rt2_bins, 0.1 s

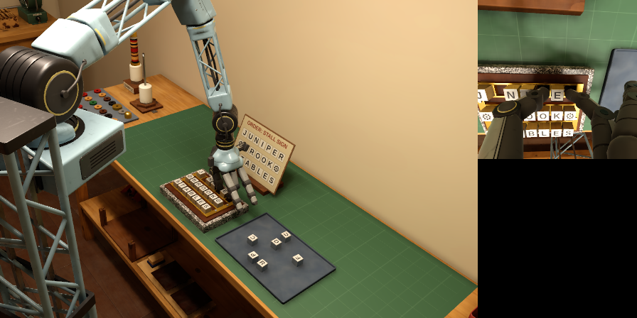R 621 -158 67, -2 -4 -100, -43 -90 5, 29, tips 0 -27 176, 30 121 160, 0 25 178, -30 121 160. Camera -579 -743 1094, 76 34 -56, 44 -90 5

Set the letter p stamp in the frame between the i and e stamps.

0 128 128 130 128 128 128 207 128 128 128 128 128 128 128 128 128 128 128 128
